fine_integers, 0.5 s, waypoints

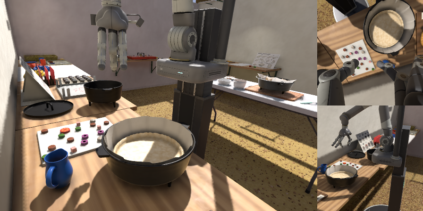R 480 46 349, 0 1 -100, 54 84 1, 50, tips 0 -44 176, 30 122 160, 0 29 178, -30 122 160. Base. Camera 810 601 439, -66 -66 -35, -72 70 5
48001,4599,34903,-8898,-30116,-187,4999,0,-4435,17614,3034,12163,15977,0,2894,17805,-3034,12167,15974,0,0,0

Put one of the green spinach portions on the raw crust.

52637,-7056,32339,-11492,-29324,-192,1850,0,-2438,17322,3034,12063,15977,0,839,17201,-3034,12066,15974,0,0,0
